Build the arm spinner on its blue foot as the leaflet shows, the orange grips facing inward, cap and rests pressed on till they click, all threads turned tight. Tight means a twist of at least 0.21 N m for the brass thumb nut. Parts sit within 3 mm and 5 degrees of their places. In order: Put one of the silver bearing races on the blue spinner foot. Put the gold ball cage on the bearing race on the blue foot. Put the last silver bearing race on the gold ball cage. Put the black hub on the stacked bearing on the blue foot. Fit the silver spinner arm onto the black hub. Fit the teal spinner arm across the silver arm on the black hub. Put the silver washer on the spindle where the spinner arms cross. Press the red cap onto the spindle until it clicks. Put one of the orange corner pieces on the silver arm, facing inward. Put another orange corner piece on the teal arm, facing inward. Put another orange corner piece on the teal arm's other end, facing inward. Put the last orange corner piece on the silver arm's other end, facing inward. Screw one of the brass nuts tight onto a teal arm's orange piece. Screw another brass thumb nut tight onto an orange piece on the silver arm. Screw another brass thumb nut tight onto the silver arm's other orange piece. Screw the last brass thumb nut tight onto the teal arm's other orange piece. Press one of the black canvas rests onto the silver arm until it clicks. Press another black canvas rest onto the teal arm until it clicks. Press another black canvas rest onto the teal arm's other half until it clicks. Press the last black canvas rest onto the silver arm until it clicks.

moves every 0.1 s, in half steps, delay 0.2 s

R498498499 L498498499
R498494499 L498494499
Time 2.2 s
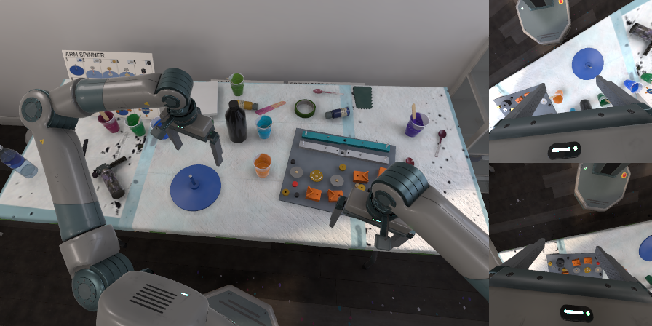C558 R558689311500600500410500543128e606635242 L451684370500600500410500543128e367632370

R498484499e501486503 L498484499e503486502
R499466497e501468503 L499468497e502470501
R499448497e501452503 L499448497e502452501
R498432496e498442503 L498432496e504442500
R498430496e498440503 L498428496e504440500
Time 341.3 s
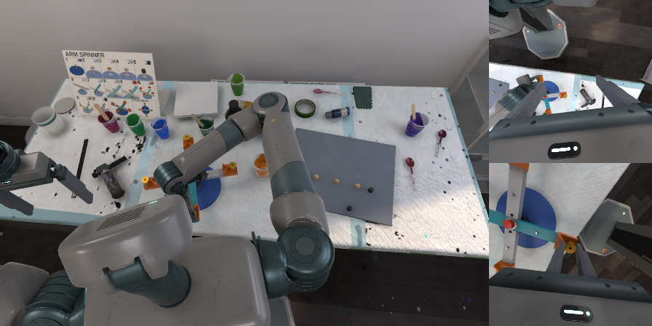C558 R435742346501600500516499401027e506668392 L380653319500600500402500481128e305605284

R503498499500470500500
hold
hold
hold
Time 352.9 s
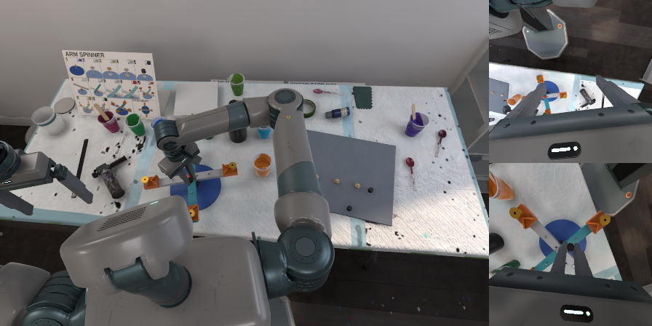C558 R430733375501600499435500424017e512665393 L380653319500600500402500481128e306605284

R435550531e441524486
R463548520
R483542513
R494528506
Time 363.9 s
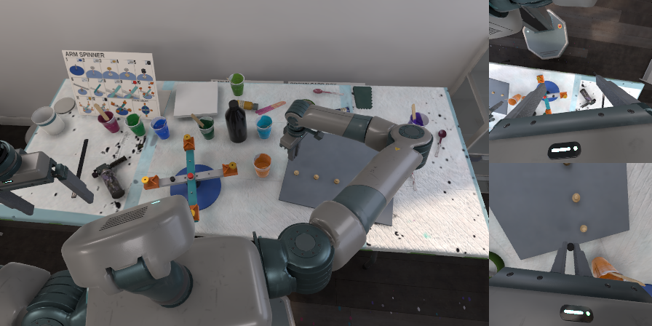C558 R526752412500600501435501424017e593666362 L380653319500600500402500481128e305605284

R368394491
R346426490
R330460485
R322480478e367500586
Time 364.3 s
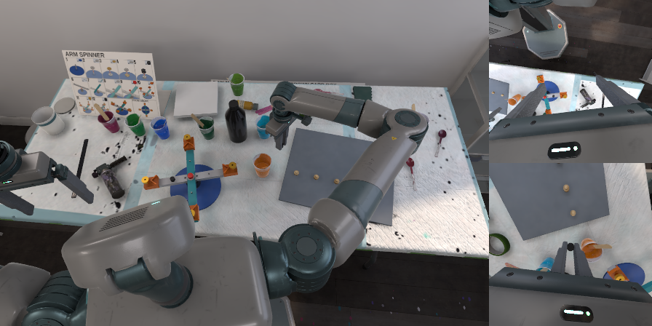C558 R509734411500600500435500424017e583660371 L380653319500600500402500481128e305605284

R322492467e363502579
R324496451
R329496436
R335498421
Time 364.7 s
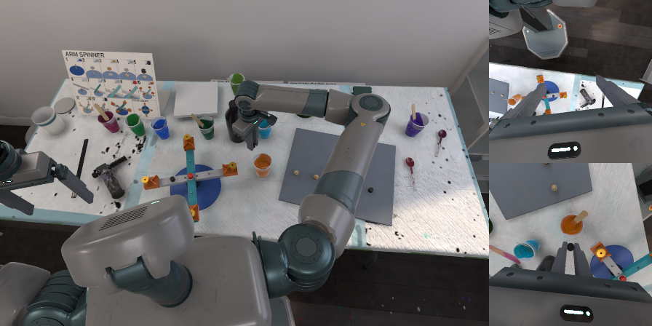C558 R485732408501600500435501424017e568660381 L380653319500600500402500481128e305605284

R344498405
R354500393e364514533
R364502384e364512526
R372508382
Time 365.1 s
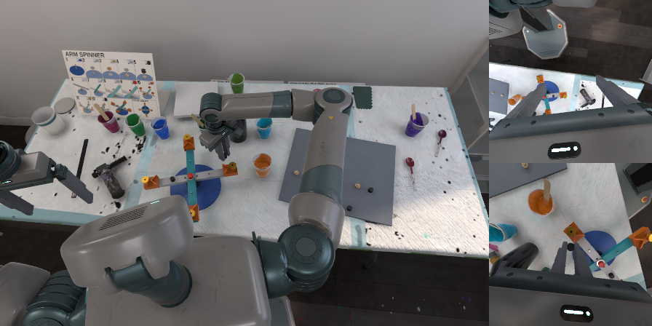C558 R457732394501600500435501424017e541662391 L380653319500600500402500481128e305605284

R387520389
R403530401
R425544423
R446550442
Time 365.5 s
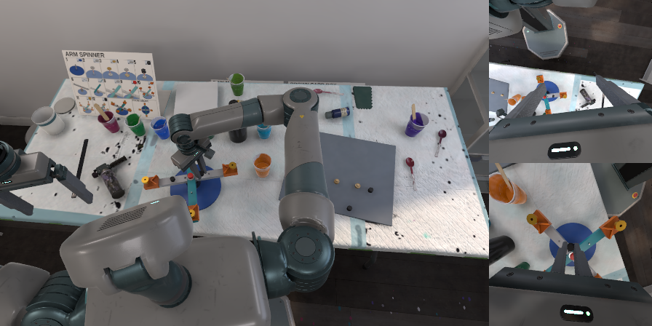C558 R438735377501600501435501424017e521665393 L380653319500600500402500481128e305605284

R468548464
R483542481
R495526492
R500514496
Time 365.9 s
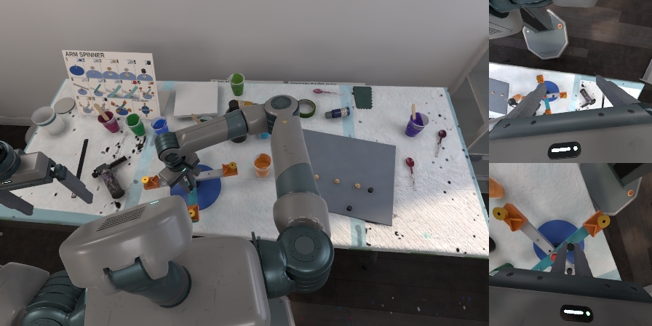C558 R431742370501600500435501424017e513671392 L380653319500600500402500481128e306605284

hold
hold
hold
hold
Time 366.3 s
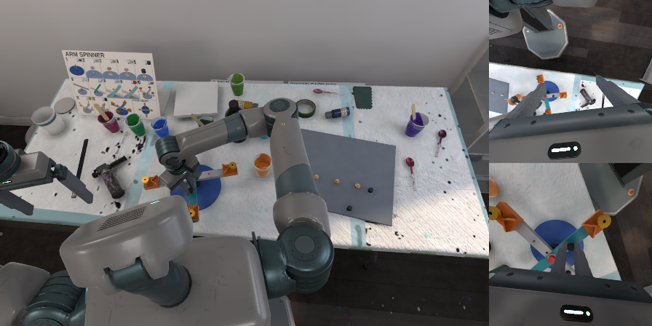C558 R431744370500600500435500424017e512672392 L380653319500600500402500481128e306605284

hold
R503498499
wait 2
R504504500
R504510500
R505514499
R503516499
R503516499
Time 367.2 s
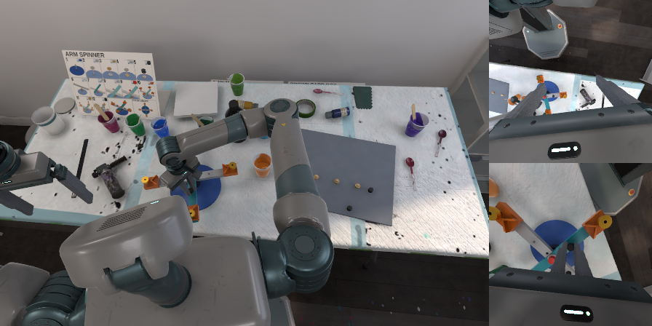C558 R431745370500600500435500424017e513673392 L380653319500600500402500481128e305605284

R503516499
hold
hold
hold
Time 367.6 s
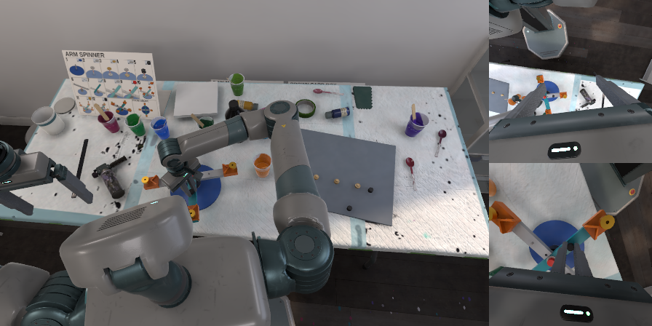C558 R431748370500600500435500424017e513675391 L380653319500600500402500481128e305605284

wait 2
R503506499
R501514498
R501518498
R503522499
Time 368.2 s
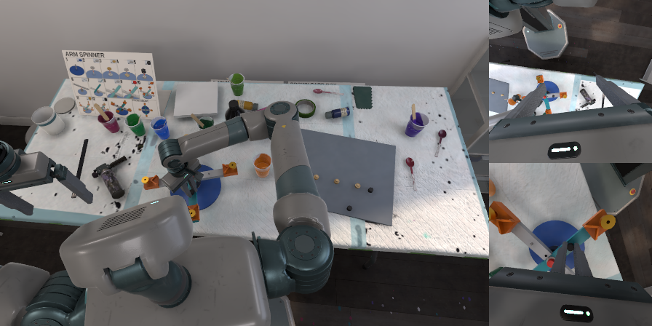C558 R431748370500600500435500424017e513675391 L380653319500600500402500481128e305605284

R503520499
hold
R504510500
R503500502
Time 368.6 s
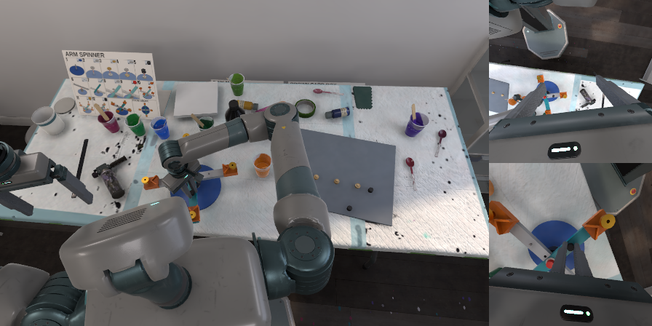C558 R431749370500600501435500424017e513676391 L380653318500600500402500481128e305605284

R503494502
R503488502
R503488499
hold
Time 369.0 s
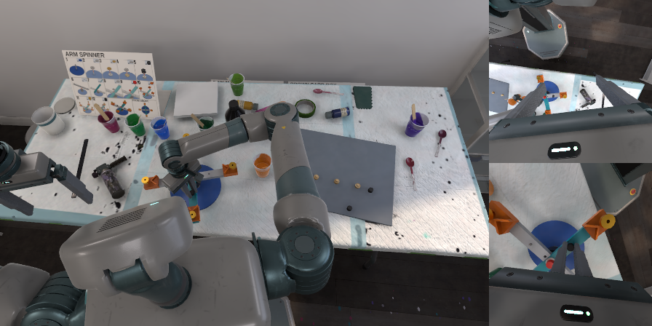C558 R431749370500600500435500424017e513676391 L380654319500600500402500481128e305606284

hold
hold
hold
hold
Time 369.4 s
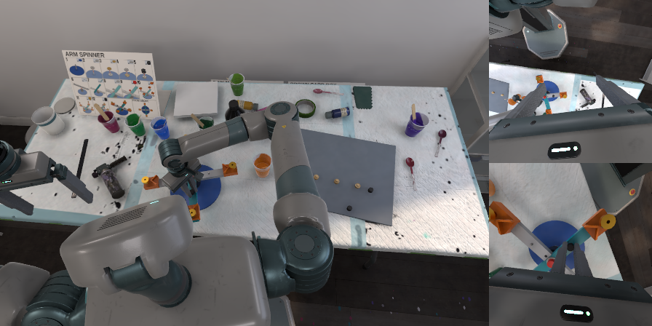C558 R431748370500600500435500424017e513675391 L380653319500600500402500481128e305605284

hold
R501498498
R501500498500500500513
hold
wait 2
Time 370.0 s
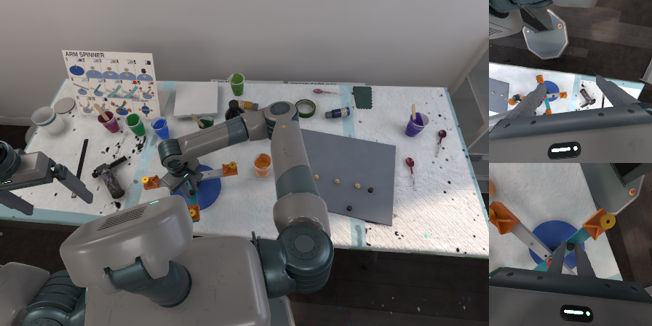C558 R431748370500600500435500424030e513675391 L380653319500600500402500481128e305605284

R503498499
R503486499e501488503
R505472499e501476505
R514450499
R531434500
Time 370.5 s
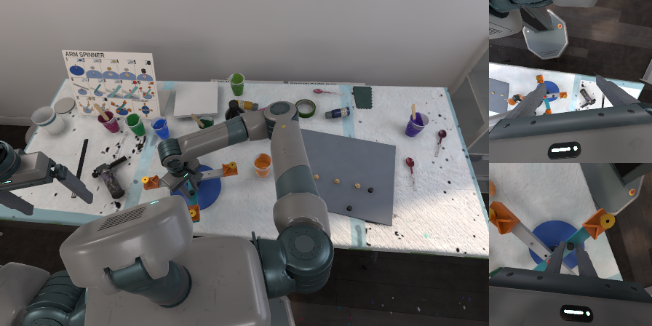C558 R431747370500600500435500424030e513674391 L380653319500600500402500481128e305605284

R568426503
R608428506
R644444509
R665462507500500500500
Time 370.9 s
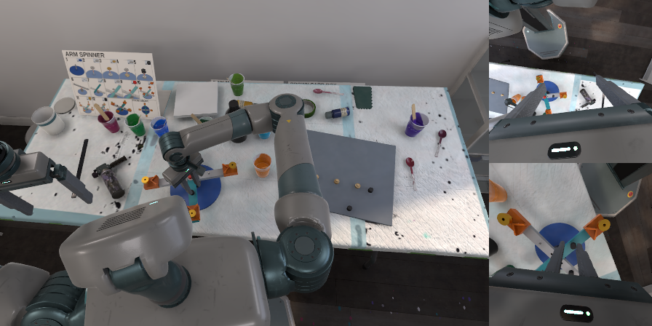C558 R439737371500600500435500424030e521667393 L380653319500600500402500481128e306605284

R675478506
R680490507
R681496505e687480436
R680500502
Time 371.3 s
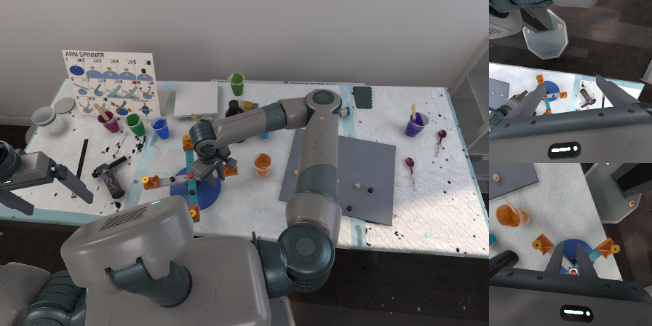C558 R464732372499600501435500424030e548664389 L380653319500600500402500481128e305606284

R682500499
R681500496
R681498496
R680498495
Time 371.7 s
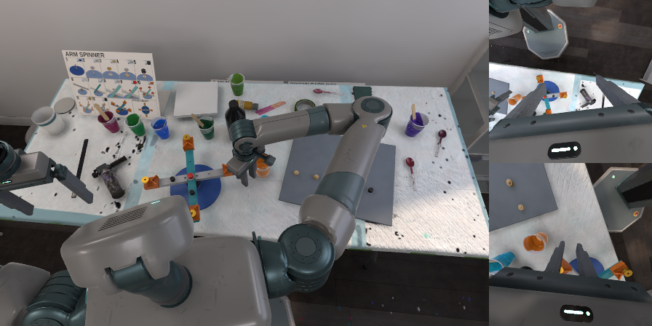C558 R492732373499600500435500424030e577661375 L380653319500600500402500481128e305606284

R679498492
R679498485
R678498478
R676500470
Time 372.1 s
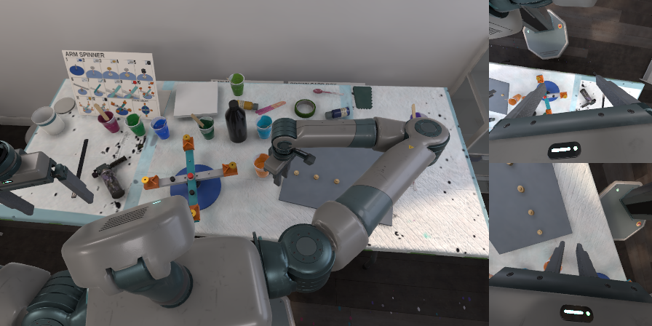C558 R520732373499600500435500424030e602659352 L380653319500600500402500481128e305606284

R675500460
R674504454
R669518454
R664536455
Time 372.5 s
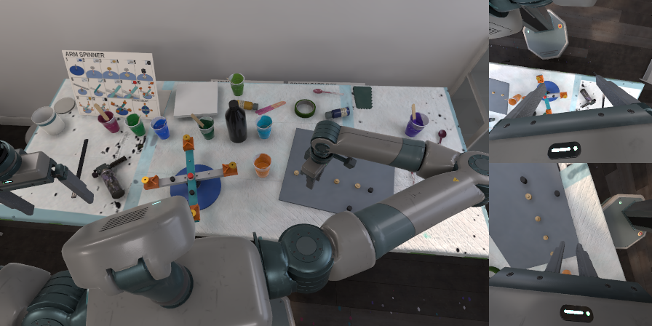C558 R547732368499600500435500424030e619654323 L380653319500600500402500481128e305606284

R645566460e526482369 Le501500503
R623592469
R588610478
R559614484
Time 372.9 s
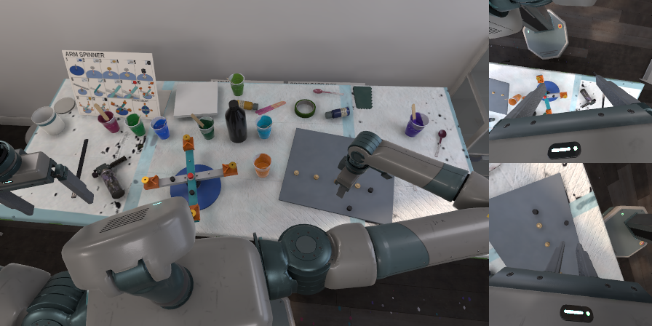C558 R570741362499600500435500424030e624651300 L380653319500600500402500481128e305606284

R532604489
R516590493
R505568496
R502550497
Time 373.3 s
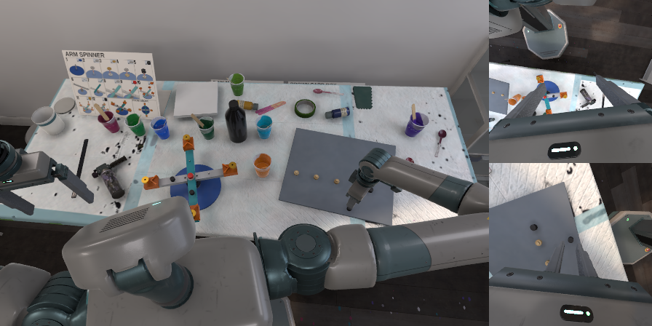C558 R578758360500600500435500424030e624651301 L380653319500600500402500481128e305606285

R499528497
hold
hold
hold
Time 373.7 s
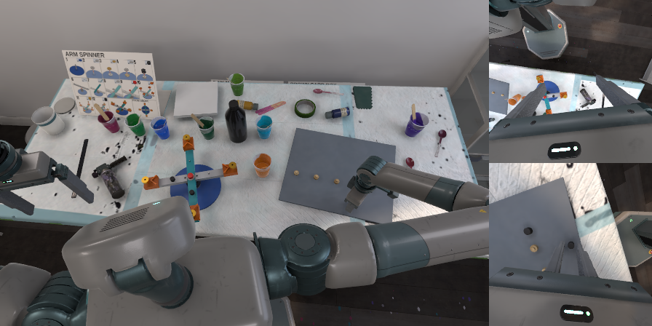C558 R578764360500600500435500424030e624652304 L380653319500600500402500481128e305606285

R498498499
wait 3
R497498498
hold
R496498500
hold
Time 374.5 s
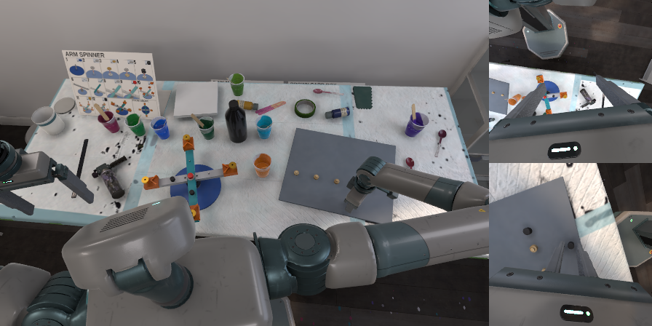C558 R578764360500600500435500424030e624653304 L380653319500600500402500481128e305606285

hold
hold
R499508497
R498518496
R498524496
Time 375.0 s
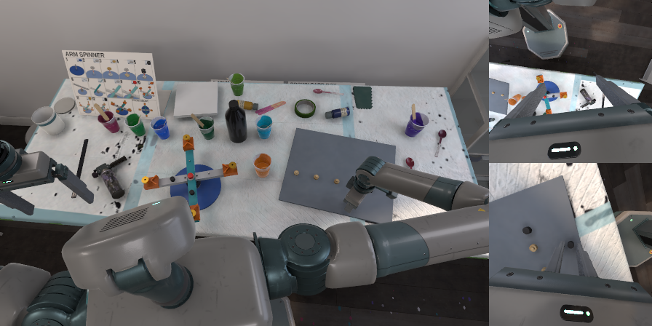C558 R577764360500600500435500424030e624653304 L380653319500600500402500481128e305606285

R498522499
R499514497
R499508497
hold
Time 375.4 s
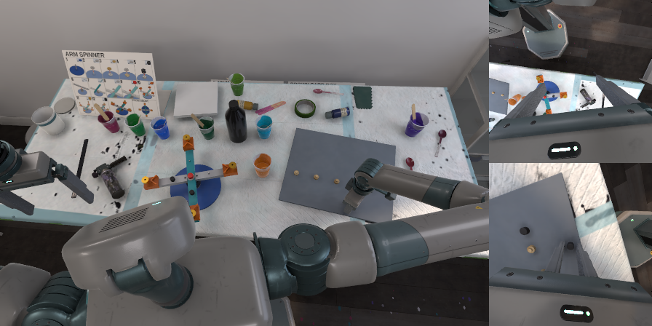C558 R577768360500600500435500424030e623654306 L380653319500600500402500481128e305606285

hold
hold
R500498500500500500470
hold
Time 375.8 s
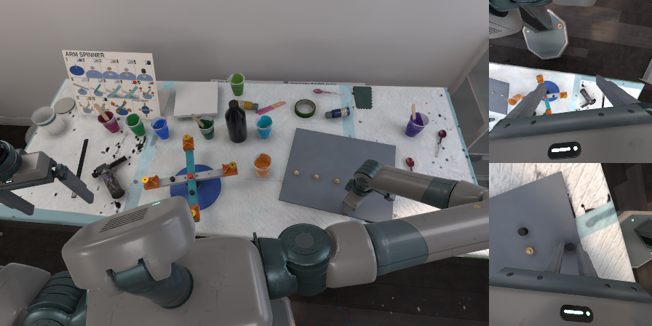C558 R577769360500600500435500424030e623654307 L380653319500600500402500481128e305606285

hold
R499498497
R499496497
R499484497
R499468497
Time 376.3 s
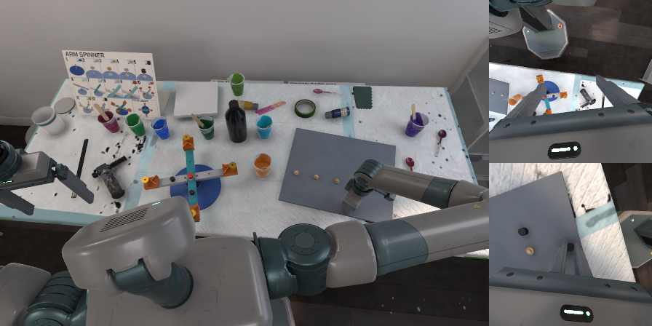C558 R577769360500600500435500424017e623654307 L380653319500600500402500481128e305606285

R498440499
R494414499
R479380504e506486462
R460358509e505492475
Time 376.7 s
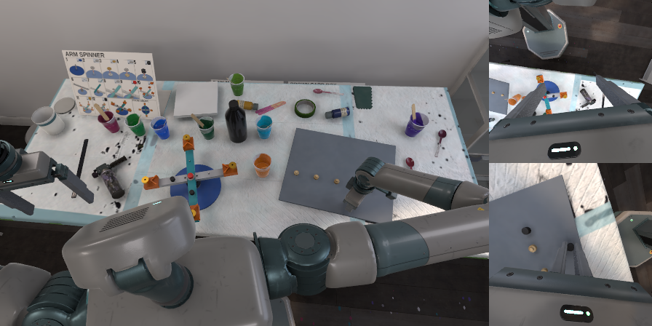C558 R577762360500600500435500424017e624652303 L380653319500600500402500481128e305606285

R429354518e497502512
R398366528e489510561
R366398537
R345432545
